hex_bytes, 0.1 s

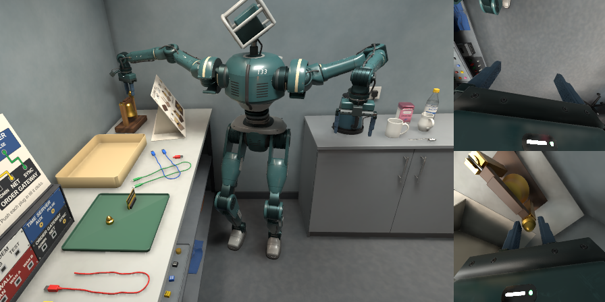R -612 554 1768, -1 100 0, -81 -1 58, 35. L 459 513 1039, 0 100 0, 95 0 -32, 110. Base. Camera 750, -2 49 87, 100 4 0

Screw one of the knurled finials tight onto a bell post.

7FA7FF80B7FE802588AED800800800800800800000800800800
